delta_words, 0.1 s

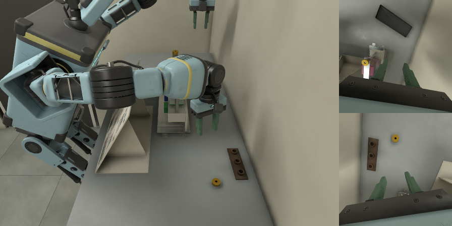R 130 542 622, 4 99 -9, -91 0 -42, 50. L 146 348 1152, 0 100 0, 100 0 0, 41. Base. Camera 690, 0 60 80, 100 0 0

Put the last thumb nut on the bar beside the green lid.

R right 10 down 24 near 41 tipaway 2 cw 13 tipleft 1 L up 1 tipaway 0 B500500500
